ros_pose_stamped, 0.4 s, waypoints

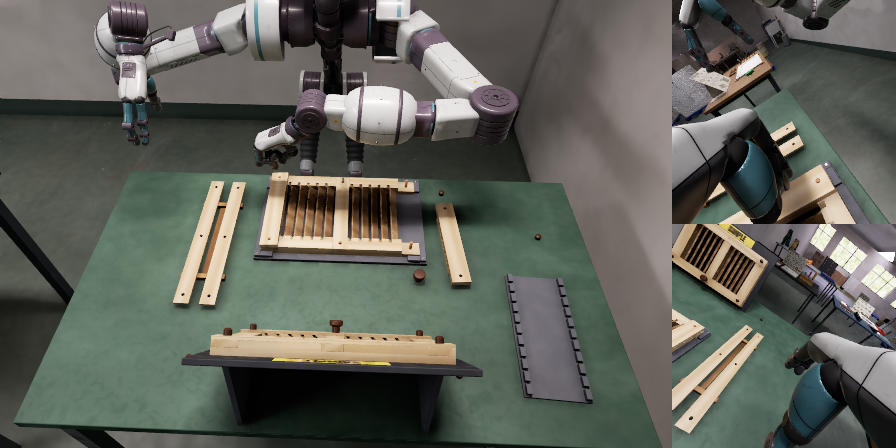R 501 -459 279, 0 0 -100, 100 0 0, 119, tips 21 -14 152, 30 130 154, 6 130 155. L 494 -139 123, -3 -2 -100, 0 100 -2, 0, tips 30 -54 100, 26 -60 154, 8 -54 93. Base. Camera 1493 80 1055, -64 -3 -76, -4 100 0
right_pose: {position: {x: 0.5012, y: -0.4592, z: 0.2793}, orientation: {x: 0.707, y: 0.707, z: -0.001, w: 0.003}}
right_gripper: {position: 0.1190}
right_thumb: {thumb_x: 0.0213, thumb_y: -0.0135, thumb_z: 0.1519}
right_index: {index_x: 0.0299, index_y: 0.1296, index_z: 0.1536}
right_middle: {middle_x: 0.0058, middle_y: 0.1303, middle_z: 0.1545}
left_pose: {position: {x: 0.4944, y: -0.1389, z: 0.1232}, orientation: {x: -0.001, y: -1.000, z: 0.008, w: 0.014}}
left_gripper: {position: 0.0000}
left_thumb: {thumb_x: 0.0296, thumb_y: -0.0541, thumb_z: 0.0999}
left_index: {index_x: 0.0261, index_y: -0.0597, index_z: 0.1536}
left_middle: {middle_x: 0.0082, middle_y: -0.0544, middle_z: 0.0931}
base: {forward: 0.0000, left: 0.0000, turn_left: 0.000}

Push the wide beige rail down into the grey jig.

right_pose: {position: {x: 0.5015, y: -0.4591, z: 0.2793}, orientation: {x: 0.707, y: 0.707, z: -0.001, w: 0.002}}
right_thumb: {thumb_x: 0.0213, thumb_y: -0.0134, thumb_z: 0.1520}
right_index: {index_x: 0.0300, index_y: 0.1295, index_z: 0.1536}
right_middle: {middle_x: 0.0057, middle_y: 0.1302, middle_z: 0.1545}
left_pose: {position: {x: 0.5446, y: -0.1277, z: 0.0984}, orientation: {x: -0.001, y: -1.000, z: 0.006, w: 0.015}}
left_thumb: {thumb_x: 0.0301, thumb_y: -0.0549, thumb_z: 0.0998}
left_index: {index_x: 0.0259, index_y: -0.0603, index_z: 0.1534}
left_middle: {middle_x: 0.0082, middle_y: -0.0543, middle_z: 0.0932}
